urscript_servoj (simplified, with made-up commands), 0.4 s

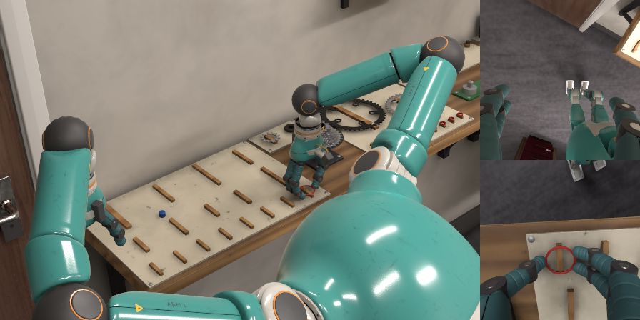R joints 82 125 -66 132 106 -68 -38, 333 -415 863, 1 1 -100, 38 92 2, 34, tips 0 -27 145, 12 24 146, -12 24 146. L joints 158 88 -95 110 -54 105 -33, 399 252 1105, 0 0 -100, 0 -100 0, 126, tips 0 75 145, 12 -74 147, -12 -74 147. Torso joints 374. Base. Camera -331 964 1913, 44 -72 -53, -87 -50 -5
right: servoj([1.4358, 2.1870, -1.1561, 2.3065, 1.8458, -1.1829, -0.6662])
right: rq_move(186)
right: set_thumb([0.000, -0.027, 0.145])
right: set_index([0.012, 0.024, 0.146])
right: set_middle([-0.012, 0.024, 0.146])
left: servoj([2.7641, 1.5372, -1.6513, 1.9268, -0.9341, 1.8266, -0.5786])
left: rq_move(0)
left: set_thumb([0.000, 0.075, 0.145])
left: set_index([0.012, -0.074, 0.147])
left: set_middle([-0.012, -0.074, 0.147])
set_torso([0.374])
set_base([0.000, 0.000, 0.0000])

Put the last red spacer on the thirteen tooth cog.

right: servoj([1.4393, 2.1915, -1.1522, 2.3052, 1.8528, -1.1875, -0.6703])
right: rq_move(216)
right: set_thumb([0.000, -0.021, 0.143])
right: set_index([0.012, 0.020, 0.146])
right: set_middle([-0.012, 0.019, 0.145])
set_base([0.000, 0.000, -0.0001])
